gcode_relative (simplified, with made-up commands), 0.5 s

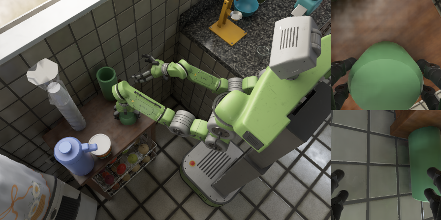R 622 164 1001, 81 39 -44, -44 90 0, 125, tips 18 -71 146, 18 70 146, -18 70 146, -18 -70 146. L 509 361 887, 0 0 -100, -64 -76 0, 89, tips 18 54 147, 18 -51 146, -18 -53 147, -18 51 146. Camera -22 650 2163, 29 -32 -90, -69 -72 3

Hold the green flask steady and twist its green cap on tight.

T1 G91 G1 X0.0 Y0.0 Z0.0 A0.0 B0.0 C0.0 S124.5
T2 G91 G1 X0.0 Y0.0 Z0.0 A0.0 B0.0 C0.0 S65.5
T2 M100 (thumb) 0.1 -36.1 -6.2
T2 M100 (index) 0.0 48.9 -13.1
T2 M100 (middle) 0.0 50.8 -12.3
T2 M100 (ring) 0.0 -49.0 -13.2
